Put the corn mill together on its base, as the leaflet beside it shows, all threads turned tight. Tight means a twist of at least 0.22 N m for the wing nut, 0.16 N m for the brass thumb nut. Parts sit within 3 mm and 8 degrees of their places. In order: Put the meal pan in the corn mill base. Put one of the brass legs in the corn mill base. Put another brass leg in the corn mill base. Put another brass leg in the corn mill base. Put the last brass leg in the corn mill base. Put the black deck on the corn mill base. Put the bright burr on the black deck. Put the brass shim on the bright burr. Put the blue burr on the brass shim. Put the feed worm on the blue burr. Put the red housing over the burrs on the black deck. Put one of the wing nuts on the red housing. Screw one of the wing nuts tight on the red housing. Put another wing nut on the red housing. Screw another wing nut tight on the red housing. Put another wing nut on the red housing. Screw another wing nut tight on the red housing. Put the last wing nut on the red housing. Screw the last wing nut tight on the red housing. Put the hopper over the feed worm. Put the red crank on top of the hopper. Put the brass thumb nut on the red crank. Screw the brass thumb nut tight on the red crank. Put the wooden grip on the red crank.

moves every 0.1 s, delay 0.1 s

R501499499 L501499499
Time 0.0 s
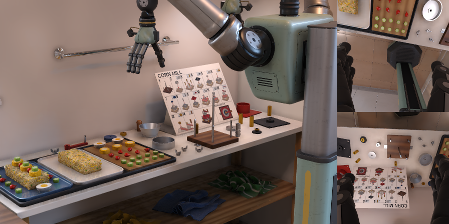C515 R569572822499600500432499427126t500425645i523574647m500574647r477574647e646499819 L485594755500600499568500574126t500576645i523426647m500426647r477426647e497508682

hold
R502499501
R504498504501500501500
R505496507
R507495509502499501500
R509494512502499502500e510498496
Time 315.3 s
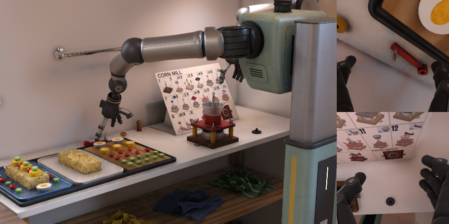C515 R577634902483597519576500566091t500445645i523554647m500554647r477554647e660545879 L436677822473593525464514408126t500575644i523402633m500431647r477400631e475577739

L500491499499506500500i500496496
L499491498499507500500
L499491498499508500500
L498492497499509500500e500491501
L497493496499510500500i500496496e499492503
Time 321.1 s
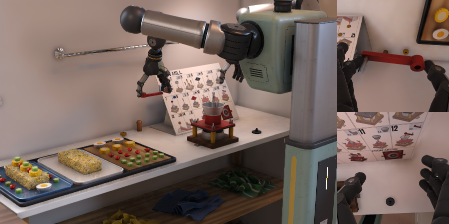C515 R577634902483597519576500565091t500445645i523554647m500554647r477554647e660545879 L489632824490596525420507440098t500560645i523423645m500445647r477415643e476549735

L554487505500498499500e515475528
L555490505e520471531
L554494505499498500500e521479535
L554496505e520489536
L555499505500499499500e523490536
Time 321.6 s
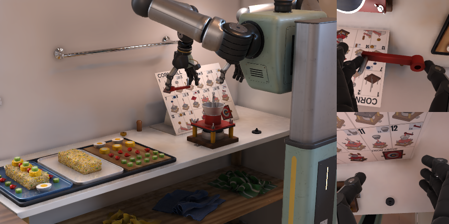C515 R577635902483597519576500565091t500445645i523554647m500554647r477554647e660545879 L519627828488596524422507437098t500560645i523423645m500445647r477415643e484536751

L554501504500498499500e530483536
L554501504e533486536
L551501504500499500500e531494534
L545501504e528499530
L535500503e522500523
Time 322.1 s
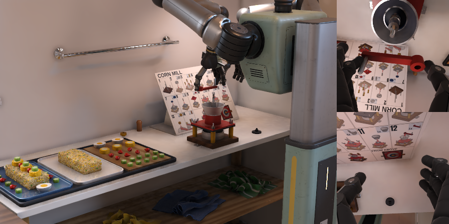C515 R577635902483597519576500565091t500445645i523554647m500554647r477554647e660546879 L548628831488596524424507435098t500560645i523423645m500445647r477415643e501529771

L522500501e514501514
L512499500e507501507
L506499498500500499500e503501503
L502499498
hold
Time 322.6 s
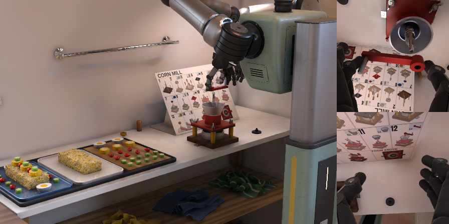C515 R577635902483597519576500565091t500445645i523554647m500554647r477554647e659545879 L557628832489596524424507435098t500560645i523423645m500445647r477415643e509529779

hold
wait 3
L499499498
hold
L499499498
hold
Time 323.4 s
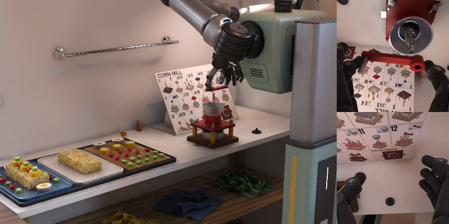C515 R577635902483597519576500565091t500445645i523554647m500554647r477554647e659545879 L557628832489596524424507435098t500560645i523423645m500445647r477415643e508529779

hold
L505500498501500499500
L510501497501501498500
L509502497
L505503498501501499500
L503503499
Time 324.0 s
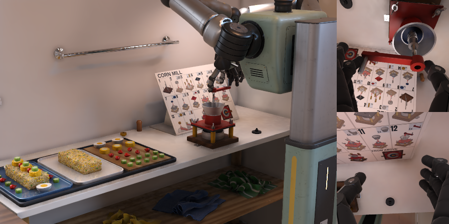C515 R577635902483597519576500565091t500445645i523554647m500554647r477554647e659545879 L560629832491596525424509436098t500560645i523423645m500445647r477415643e509530780

L501502498
L500502498
L500503498
L500504499
L500504499
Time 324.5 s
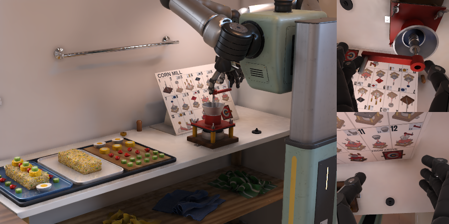C515 R577635902483597519576500565091t500445645i523554647m500554647r477554647e659545879 L561631832491596526423510436098t500560645i523423645m500445647r477415643e509532781

hold
hold
hold
L498493499
L496486499
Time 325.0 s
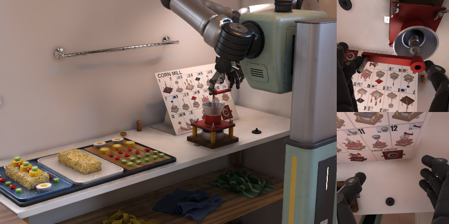C515 R577635902483597519576500565091t500445645i523554647m500554647r477554647e659545879 L561632832491596525423509436098t500560645i523423645m500444647r477415643e509532781

L493488499
L490494499
L492498499
hold
L499499499
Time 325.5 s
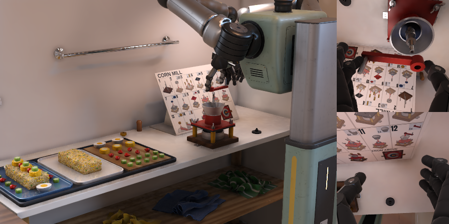C515 R577635902483597519576500565091t500445645i523554647m500554647r477554647e659545879 L557628832492596526423510436098t500560645i523423645m500444647r477415643e506530778

hold
hold
hold
L505501498500500501500
L509503498500500502500
L508504498
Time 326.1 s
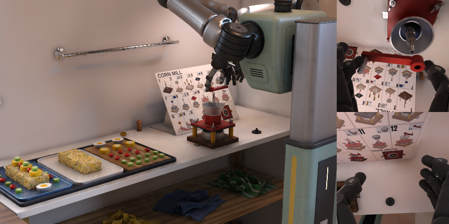C515 R577635902483597519576500565091t500445645i523554647m500554647r477554647e659545879 L557628832491596525423510436098t500560645i523423645m500444647r477415643e507530778

L504505499
L501504498
L500502498500500500500
L500502498
L500502498
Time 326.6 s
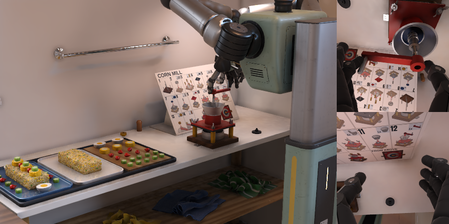C515 R577635902483597519576500565091t500445645i523554647m500554647r477554647e659545879 L560631832490596525423508436098t500560645i523423645m500444647r477415643e509532781

L500503499
L500504499
hold
L500500498
hold
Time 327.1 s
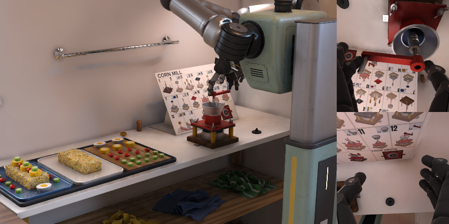C515 R577635902483597519576500565091t500445645i523554647m500554647r477554647e659545879 L560633832490596525423508436098t500560645i523423645m500444647r477415643e509533782

hold
L500507498e502503503
L500515498e503509506
L500515499e502511506
L500511499e501508504
L500506498
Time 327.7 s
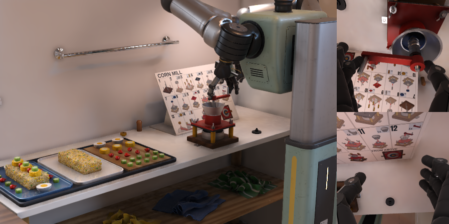C515 R577635902483597519576500565091t500445645i523554647m500554647r477554647e659545879 L560638832489596525423508436098t500560645i523423645m500444647r477415643e510536784

hold
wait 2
Lt500487501m500519500r500497498
Lt500496501m500507501r500499499
Lt500501500m500499500r500499500
hold
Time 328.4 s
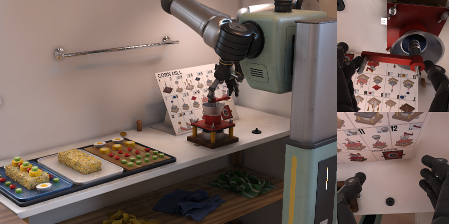C515 R577635902483597519576500565091t500445645i523554647m500554647r477554647e659545879 L560640832490596525423508436099t500560645i523423645m500444647r477416643e510537784

Lt500501500r500498499
Lm500499500
Lt500504500i500495498m500496500r500497498
Lt500506500i500489494m500492500r500492495
Lt500506500i500486492r500493496
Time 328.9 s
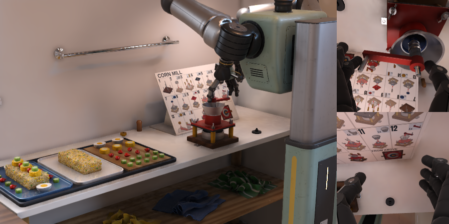C515 R577635902483597519576500565091t500445645i523554647m500554647r477554647e659545879 L560640832490596525423508436107t500564645i523420644m500439647r477414642e510537784

Li500486492m500496500r500489492
Lt500501500i500488492r500493495
Lt500499500i500490492r500492494
L500496499i500495496r500493494
L500484498
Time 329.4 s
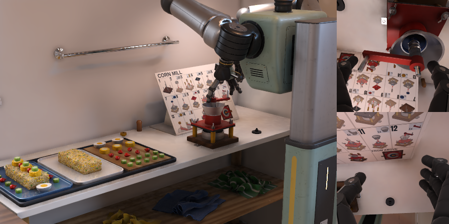C515 R577635902483597519576500565091t500445645i523554647m500554647r477554647e659545879 L560640832490596525423508436117t500568645i523403634m500434647r477402634e510536784

L498472498r500496496
L488465495i500496496
L476465492500501501500r500496496
L464480490500502501500r500496496
L454497489499503500500e470501468
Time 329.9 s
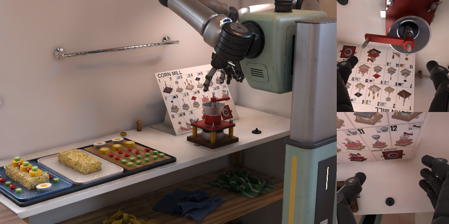C515 R577635902483597519576500565091t500445645i523554647m500554647r477554647e659545879 L554626831489596526423508437116t500567645i523400632m500434647r477401632e505529776

L450509488499504500500i500498498e469508467
L451513488500504501500e471512468
L454514489500505501500e474514469
L453514490500505502500
L453516492500505502500i500497498
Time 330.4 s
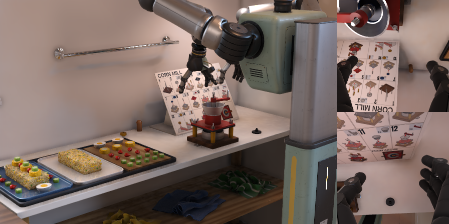C515 R577635902483597519576500565091t500445645i523554647m500554647r477554647e660545879 L528630825490596525418507443116t500567645i523402633m500434647r477401632e489532757

L453517495500506501500
L451518498500506501500i500496496
L453519501499506502500i500497497e490514485
L455520506500506502500e494512493
L456520509500506501500
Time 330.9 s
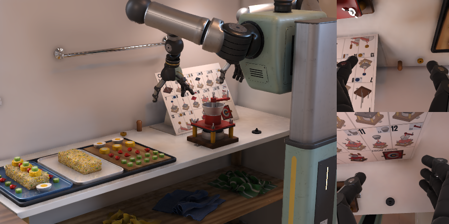C515 R577635902483597519576500565091t500445645i523554647m500554647r477554647e660546879 L502640823491596525412504452116t500567645i523399630m500434647r477401632e480541744

L456522511500505501500
L458522514500505502500
L459523517500506502500
L461523519500506501500
L461524520500505501500e506517524
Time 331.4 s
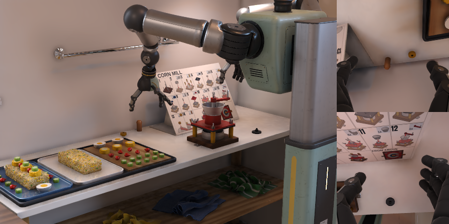C515 R577635902483597519576500565091t500445645i523554647m500554647r477554647e660545879 L478653830492597525407502462116t500567645i523398629m500434647r477401632e478550745

L463523521500504501500e509517528
L466521521500503501500e510523529
L470519519500503502500e509527526
L478514513e509522521
L485510508e509518516
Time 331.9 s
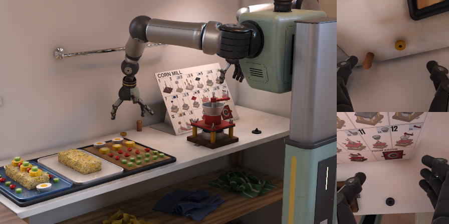C515 R577634902483597519576500565091t500445645i523554647m500554647r477554647e660545879 L458666842493597524405500470116t500567645i523398629m500434647r477401632e482561759

L492504504e505511511
L496501501501500500500e504505506
hold
hold
hold
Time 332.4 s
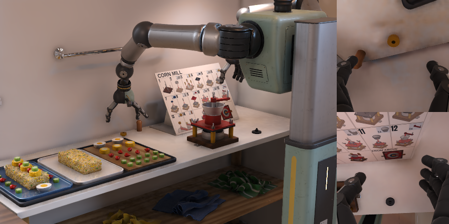C515 R577635902483597519576500565091t500445645i523554647m500554647r477554647e660545879 L453669845492597525404500470116t500567645i523398629m500434647r477401632e484565763

hold
hold
L501498499
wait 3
L501513498t500497500m500503500r500496497
L501526498t500493500m500507500
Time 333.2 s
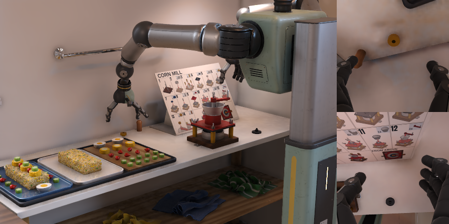C515 R577635902483597519576500565091t500445645i523554647m500554647r477554647e660545879 L453669845492597525404500470116t500567645i523398629m500434647r477401632e484565763

L501530498t500490500m500510500
L500528498t500490500m500511500
L501523498t500493500m500511500
L501514499t500494500m500511500
L501507499t500494500m500511500
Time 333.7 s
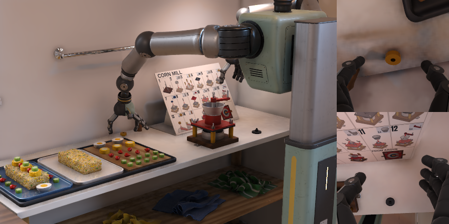C515 R577635902483597519576500565091t500445645i523554647m500554647r477554647e660545879 L453684844492597525404500470092t500557645i523398629m500447647r477398629e487575766

L501503498t500493500m500511500
Lt500492500m500512500
Lt500491500m500512500
Lt500491500m500511500
L500499499t500491500m500505500
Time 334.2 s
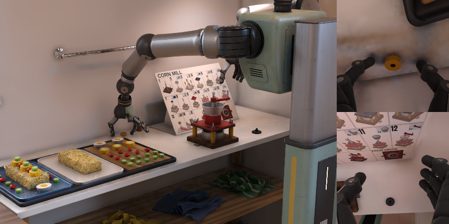C515 R577635902483597519576500565091t500445645i523554647m500554647r477554647e660545879 L454686844492597525404500470066t500548645i523398629m500464647r477398629e487577766

Lt500492500m500504500
Lt500491500
Lt500490500
Lt500498499i500501501m500505499r500501501
Lt500494498i500504503m500511497r500503503
